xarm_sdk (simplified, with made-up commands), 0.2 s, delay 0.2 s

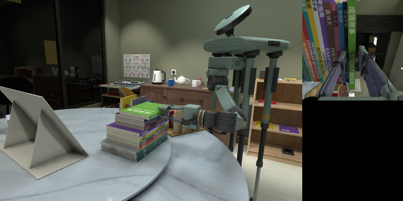R 809 288 167, 54 -84 0, 0 0 100, 26. Base. Camera 1203 956 379, -44 -88 -21, -90 45 1
arm.set_servo_cartesian([809.2, 288.5, 166.8, 90.3, -0.1, 32.4])
arm.set_gripper_position(183)
base.move(0.0, 0.0, 0.0)

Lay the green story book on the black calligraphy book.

arm.set_servo_cartesian([800.1, 302.4, 185.1, 95.1, -0.3, 32.5])
base.move(0.0, 0.2, 0.0)
